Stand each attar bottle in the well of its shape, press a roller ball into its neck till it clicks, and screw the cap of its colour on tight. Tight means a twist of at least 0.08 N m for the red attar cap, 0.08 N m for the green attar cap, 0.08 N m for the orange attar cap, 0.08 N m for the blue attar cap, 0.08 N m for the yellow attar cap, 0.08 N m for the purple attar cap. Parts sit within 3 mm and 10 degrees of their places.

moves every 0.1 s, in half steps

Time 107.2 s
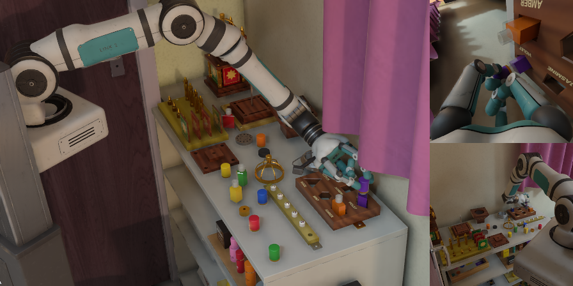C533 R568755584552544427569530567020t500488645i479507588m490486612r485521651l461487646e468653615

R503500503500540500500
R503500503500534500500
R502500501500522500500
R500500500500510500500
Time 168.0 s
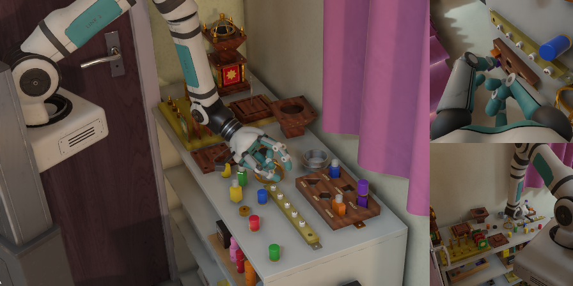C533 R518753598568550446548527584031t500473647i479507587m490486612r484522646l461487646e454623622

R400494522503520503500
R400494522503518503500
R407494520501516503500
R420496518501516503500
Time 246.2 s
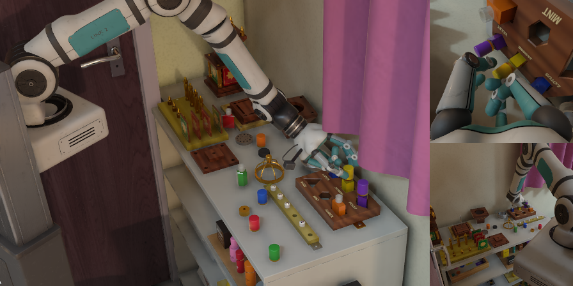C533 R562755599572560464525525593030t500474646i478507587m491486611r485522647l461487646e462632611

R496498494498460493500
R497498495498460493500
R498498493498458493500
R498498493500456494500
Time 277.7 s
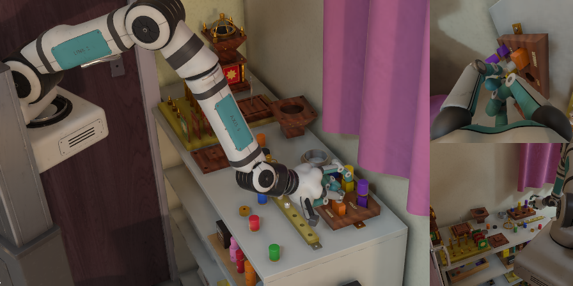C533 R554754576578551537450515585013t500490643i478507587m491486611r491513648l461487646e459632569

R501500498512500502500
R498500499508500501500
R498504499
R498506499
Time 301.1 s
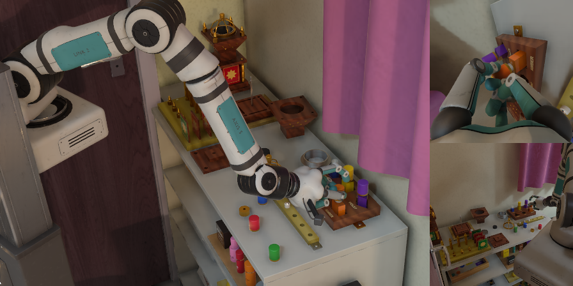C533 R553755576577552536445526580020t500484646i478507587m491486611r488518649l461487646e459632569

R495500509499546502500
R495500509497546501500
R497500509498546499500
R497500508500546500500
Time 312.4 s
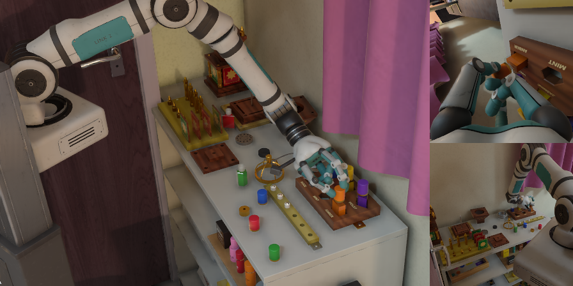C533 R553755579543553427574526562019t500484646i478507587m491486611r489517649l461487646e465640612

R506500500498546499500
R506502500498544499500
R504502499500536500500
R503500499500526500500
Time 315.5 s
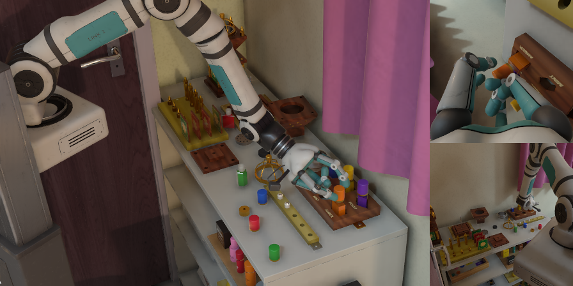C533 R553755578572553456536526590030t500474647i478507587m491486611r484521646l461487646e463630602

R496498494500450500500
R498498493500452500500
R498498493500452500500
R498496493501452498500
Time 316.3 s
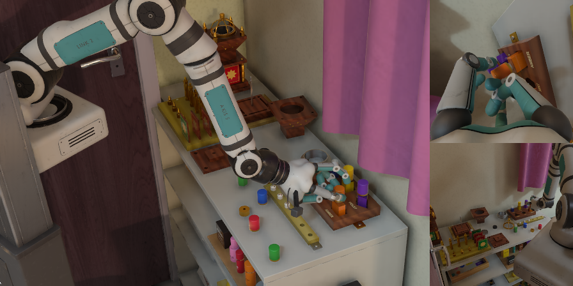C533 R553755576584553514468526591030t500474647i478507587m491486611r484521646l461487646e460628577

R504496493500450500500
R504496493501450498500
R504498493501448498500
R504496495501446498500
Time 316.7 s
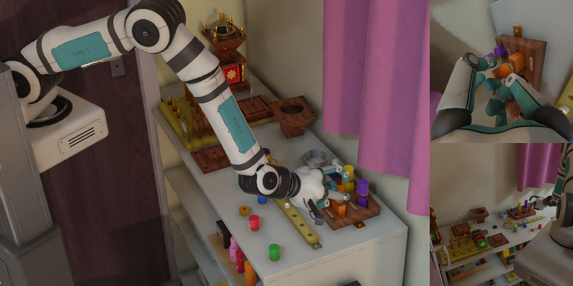C533 R553755575573553543438526573030t500474647i478507587m491486611r484521646l461487646e459634567

R504496495500446500500
R504498495500448500500
R504498495500448500500
R503498497500450500500
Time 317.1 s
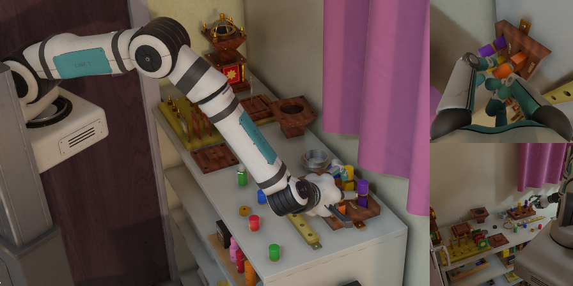C533 R554755575551553568414526544030t500474647i478507587m491486611r484521646l461487646e461645560

R503498497500458500500
R501500498500470500500
R499498502500484500500
hold
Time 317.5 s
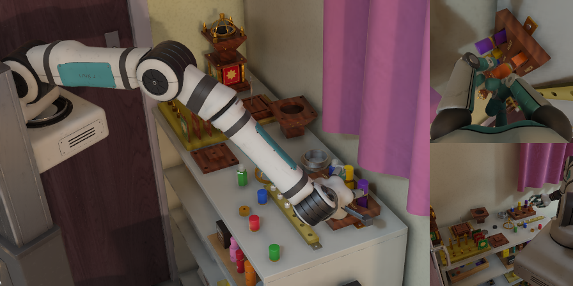C533 R554755575534553578406526523030t500474647i478507587m491486611r484521646l461487646e463655559

hold
hold
R498498499t500510500r506493500
hold
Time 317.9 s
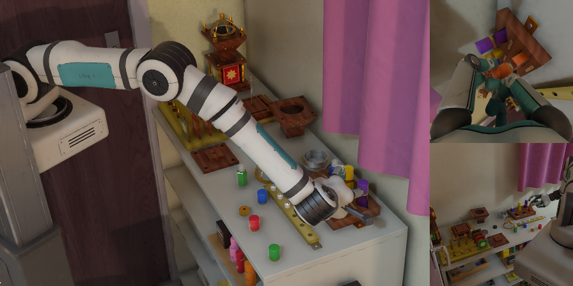C533 R554755575534553578406526523025t500479647i478507587m491486611r487519647l461487646e463655559

Rr505493500
Rt500505499r504494499
Rt500507497r506490497
Rt500510496r507488496
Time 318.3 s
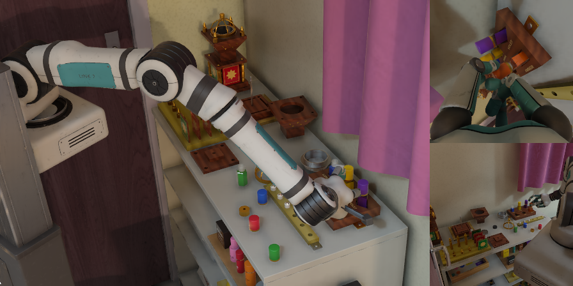C533 R554755575534553578406526523021t500481648i478507587m491486611r489517649l461487646e463655559

Rt500512494r507487495
Rt500514492r509484492
Rt500515490r509483490
hold
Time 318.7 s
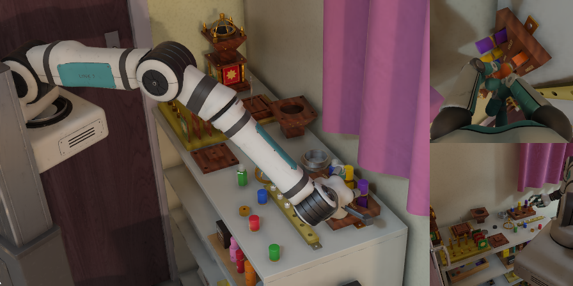C533 R554755575534553578406526523020t500484646i478507587m491486611r488518650l461487646e463655559

hold
hold
R497498501501510498500
R495498503501520498500t500498502
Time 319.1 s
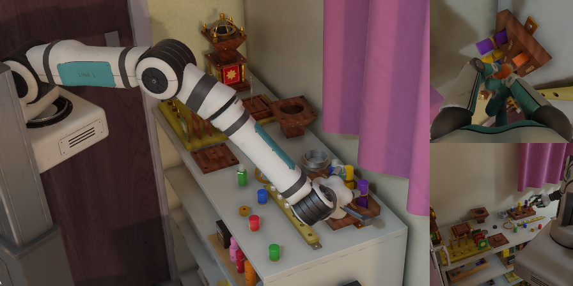C533 R554755575538553576408526528020t500486645i478507587m491486611r487518650l461487646e462654559

R492498504500532500500t500496504
R492498504500540500500t500496504r510483490
R492498506498544499500t500503501r507489493
R492498504498546499500t500511496r505492495
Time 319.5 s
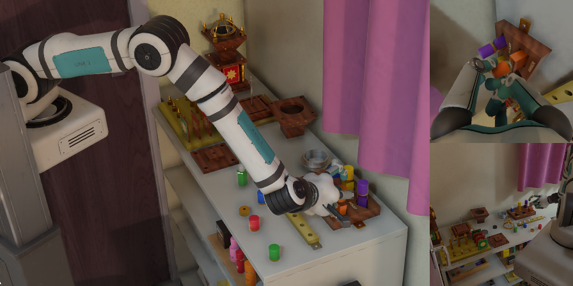C533 R554755575559553561420527554021t500476651i478507587m491486611r491511646l461487646e460642561

R494500504500546500500t500518491
R494500506500544500500
R494500506500544500500
R496500507500546500500t500504497r505490495
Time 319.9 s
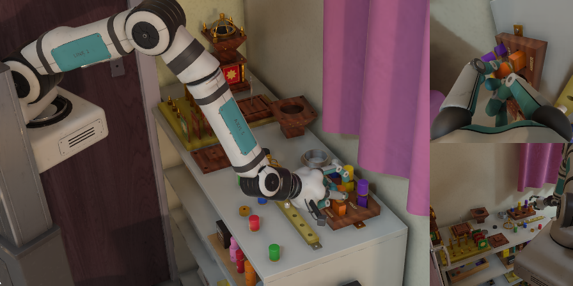C533 R553755576576553539442526577020t500482648i478507587m491486611r489516648l461487646e459633567

R496498507500546500500t500505495r504490495
R495498509498544499500t500507494r504491495
R497498508498546499500t500511492r504493495
R498498506500546500500t500514492r504494496
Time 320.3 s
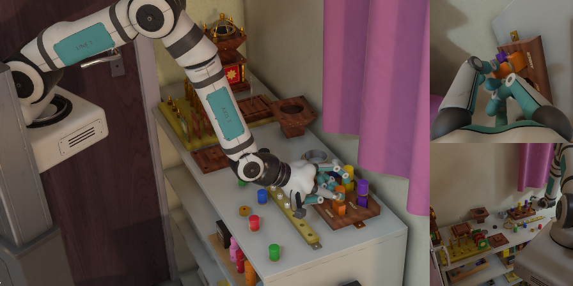C533 R553755577584553512471526592020t500482645i478507587m491486611r489517648l461487646e460629577

R498498506500546500500t500516492r504493496
R497498508500546500500
R499498508498546499500
R499498508498546499500
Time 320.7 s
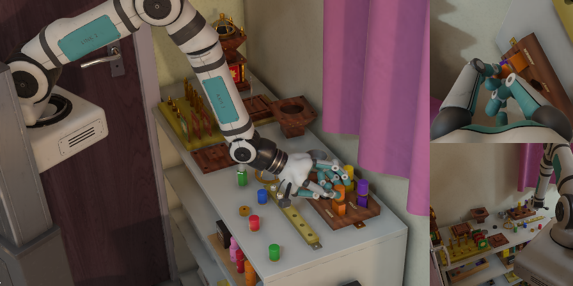C533 R553755577584553487498526596020t500488644i478507587m491486611r487521649l461487646e461628588

R500500506500546500500
R502500507500546500500
R502498507500546500500
R502498507498546499500
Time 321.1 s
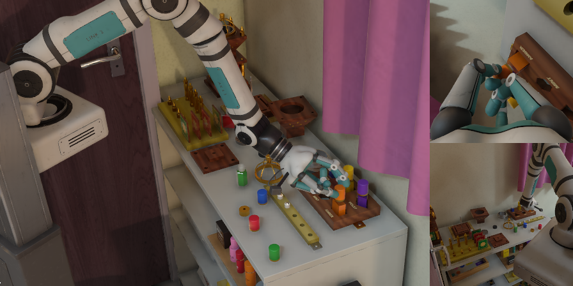C533 R552755578573553457534526590020t500488644i478507587m491486611r487521649l461487646e462629600

R504500506498546499500
R504500506501546498500
R504498506501546498500
R505498504500546500500
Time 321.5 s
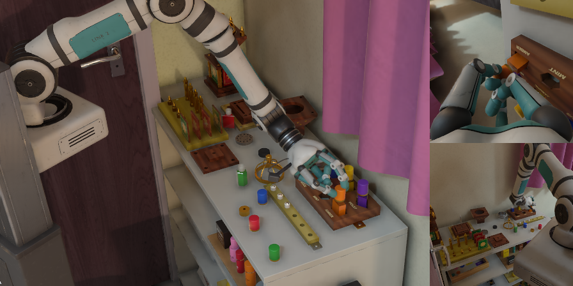C533 R553755579555553435562526574020t500488644i478507587m491486611r487521649l461487646e464635609

R507498504500546500500
R505498504500546500500
R505498504498546499500
R506500502498544499500
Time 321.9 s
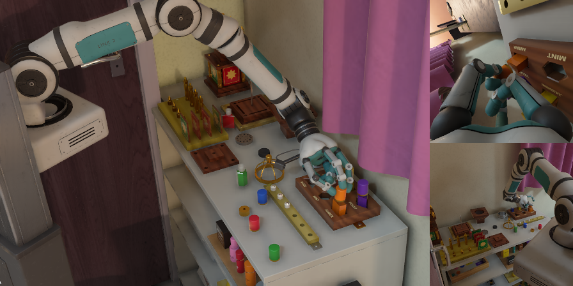C533 R554755579530553420583527549019t500489643i478507587m491486611r487522649l461487646e467646614

R504500501500536500500
R502498501500526500500
R501498498501514498500
hold
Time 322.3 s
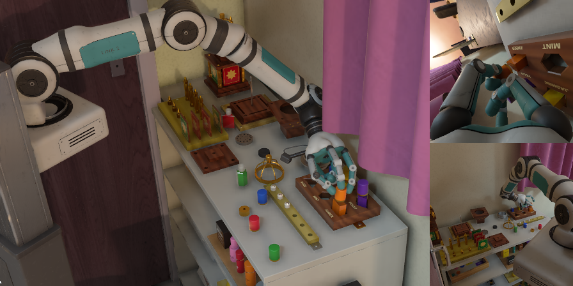C533 R554755580516553417590526535019t500489643i478507587m491486611r487522649l461487646e468655615

hold
R499500497500500500500
hold
hold
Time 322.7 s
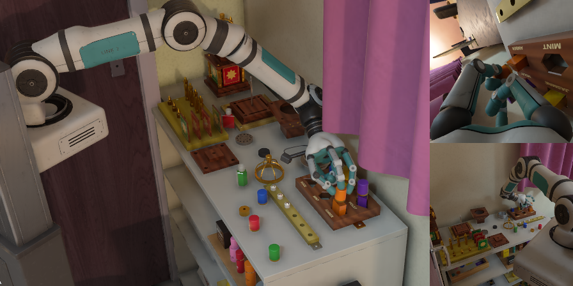C533 R554755579516553417590527535019t500489643i478507587m491486611r487522649l461487646e468655615

Rt500490500r495502498
Rt500487497r490504499
Rt500487497r489503498
R498496499t500490499r496501498
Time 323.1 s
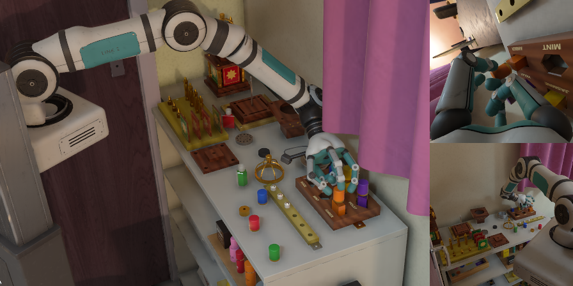C533 R554756579516553417590527535033t500476641i478507587m491486611r478524647l461487646e468655614

Rt500497503r503498498
Rt500500505r506498499
Rt500501504r505498500
hold
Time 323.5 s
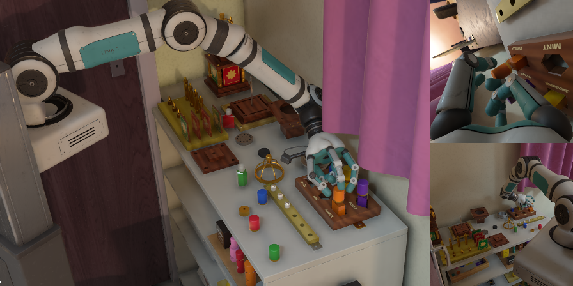C533 R554755579516553417590526535031t500474646i478507587m491486611r484522646l461487646e468655614

Rt500500501
Rt500500501
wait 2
R496496499500490500500
R494496498500478500500
R491496495500464500500
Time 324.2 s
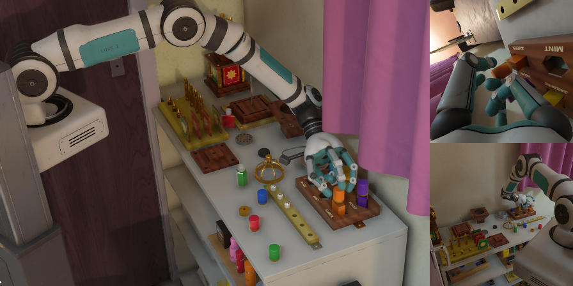C533 R554755579523553418587527542030t500474647i478507587m491486611r484521646l461487646e468651614

R491496495500454500500
R489496494501448498500
R489496494501448498500
R492496493500448500500
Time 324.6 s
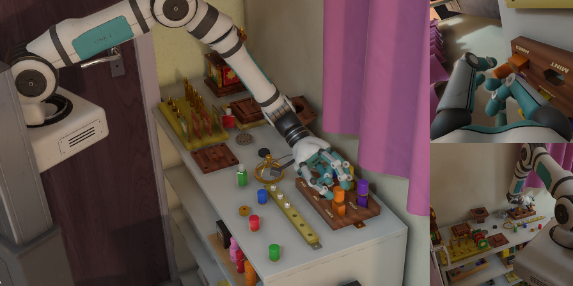C533 R553755578551552432566526570030t500474647i478507587m491486611r484521646l461487646e465638610

R494498494500448500500
R494498492500450500500
R494496492500450500500
R496496492500450500500
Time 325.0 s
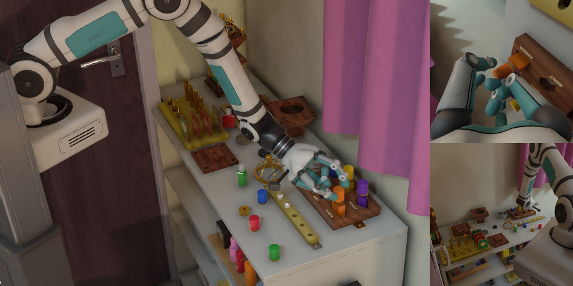C533 R553755577572553455536527589030t500474647i478507587m491486611r484521646l461487646e463630602

R496498494500450500500
R497498495500452500500
R498498493502452501500
R499498491503452499500
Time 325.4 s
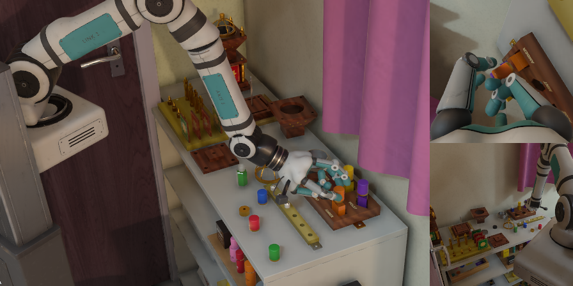C533 R553755577583554484502527596030t500474647i478507587m491486611r484521646l461487646e461627590

R499496491501452498500
R500496494501450498500
R502496494501450498500
R503498492501452498500
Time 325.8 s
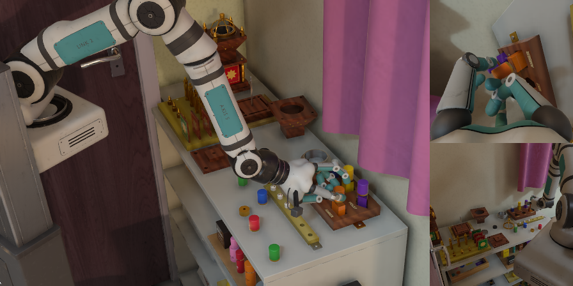C533 R553755576584553514468526591030t500474647i478507587m491486611r484521646l461487646e460628577

R504496493500450500500
R504496493500448500500
R504496493501448498500
R504496493501448498500
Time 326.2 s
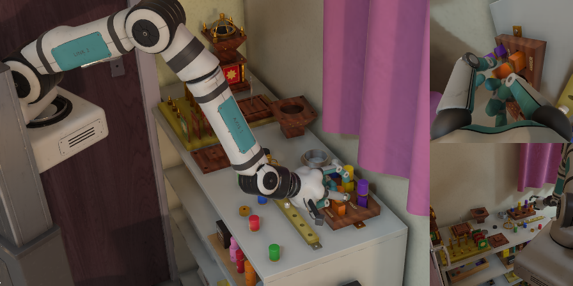C533 R553755576573553543438526574030t500474647i478507587m491486611r484521646l461487646e459634567

R504496495500446500500
R504498495500446500500
R504498495500448500500
R503498497500450500500
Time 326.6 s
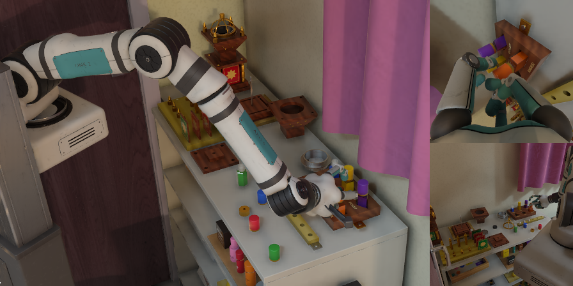C533 R554755575551553568414526544030t500474647i478507587m491486611r484521646l461487646e461645560

R503498499500458500500
R500500500500470500500
hold
R498498499501496498500
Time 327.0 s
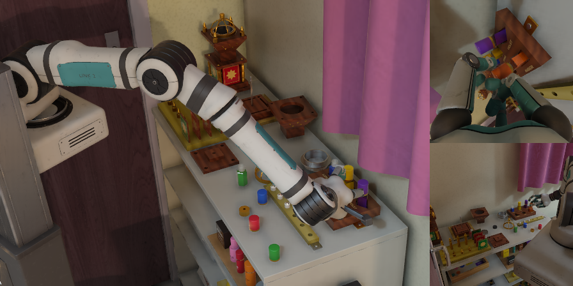C533 R554755575534553577406526524030t500474647i478507587m491486611r484521646l461487646e462655559

R497496501
hold
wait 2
Rt500510500r506493500
hold
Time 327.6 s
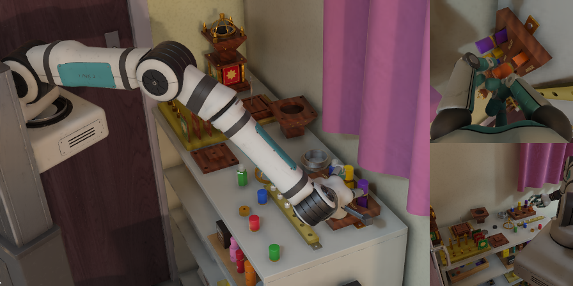C533 R554755575534553578406526523028t500476647i478507587m491486611r485520647l461487646e462655559

Rr505493500
Rt500504499r504494499
Rt500506498r506490498
Rt500509496
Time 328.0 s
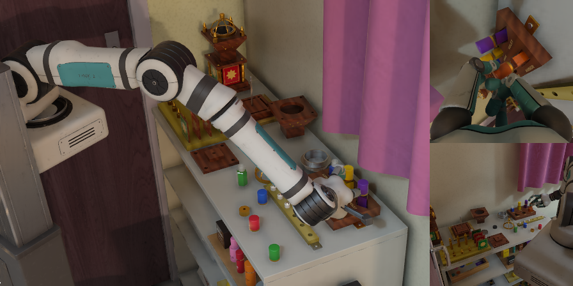C533 R554755575534553578406526523021t500481648i478507587m491486611r488517648l461487646e462655558

Rt500512495r507488496
Rt500514493r509485492
Rt500515492r510484491
Rt500515491r509484491
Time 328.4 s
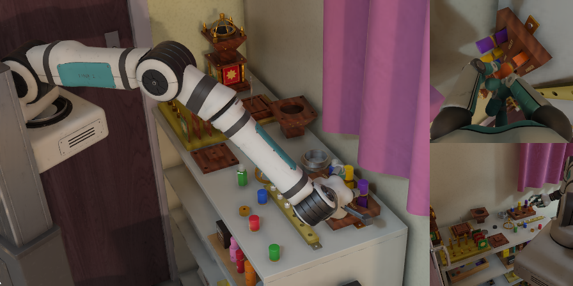C533 R554755575534553578406526523020t500484647i478507587m491486611r488517650l461487646e462655558

hold
hold
R497500501500510500500
R495500503500520500500
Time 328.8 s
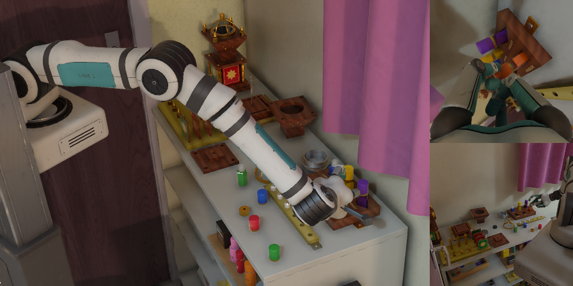C533 R554755575536553577407526526020t500486646i478507587m491486611r487518650l461487646e462654559

R492498504500532500500
R492500506498540499500
R492500506498544499500
R492500506500544500500
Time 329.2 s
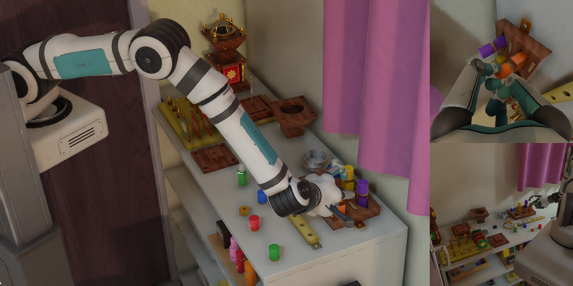C533 R554755575556553564418526550019t500486646i478507587m491486611r487518651l461487646e460642561

R492500506499544502500
R494502506499546502500
R495502509498546499500
R495502509498546499500
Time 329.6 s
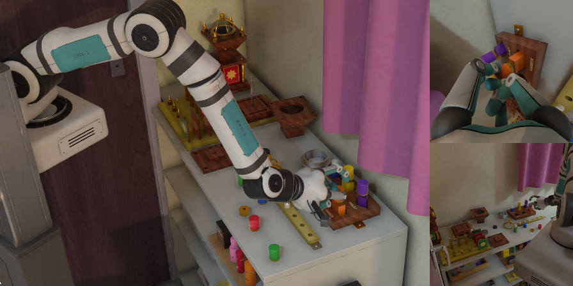C533 R553755576574553542439526575019t500486646i478507587m491486611r487518651l461487646e459633567

R495502509500544500500
R495502509500544500500
R497500509500546500500
R499500510499546502500
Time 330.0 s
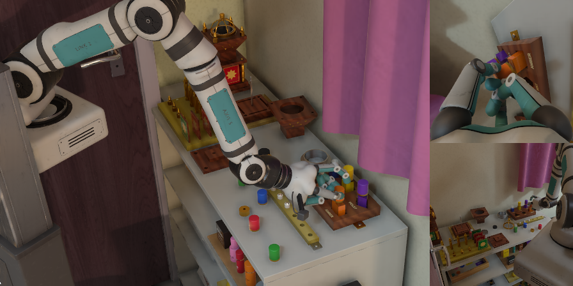C533 R553755576583553516467526591019t500486646i478507587m491486611r487518651l461487646e460629576

R499500510497546501500
R499502508498546499500
R501502509498546499500
R501500509500546500500
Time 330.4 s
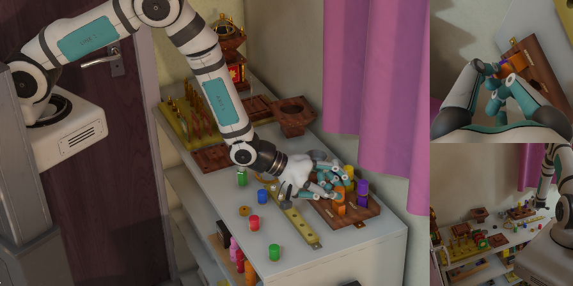C533 R552755577584553487499526597020t500486646i478507587m491486611r487518651l461487646e461628588

R501500509500546500500
R501500509498546499500
R503500509498546499500
R504500508500546500500
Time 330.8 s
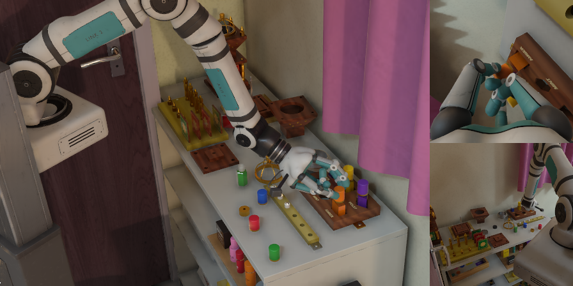C533 R552755578575553460531526592020t500486646i478507587m491486611r487518651l461487646e462630600

R504500506500546500500
R504500506498546499500
R506500506498546499500
R506500506500546500500
